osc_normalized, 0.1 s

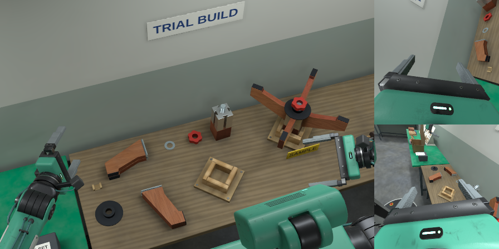R 358 -248 1147, 34 87 -36, 92 -24 31, 110. L 592 357 1171, 83 -51 -21, -31 -11 -94, 110. Base. Camera -244 327 2368, 55 -20 -81, -32 -95 2

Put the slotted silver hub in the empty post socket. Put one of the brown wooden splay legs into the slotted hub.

[0.000, 0.000, 0.000, 0.000, 0.000, 0.000, -1.00, 0.018, -0.050, 0.010, 0.150, -0.177, -0.062, -1.00, 0.000, 0.000, 0.000]
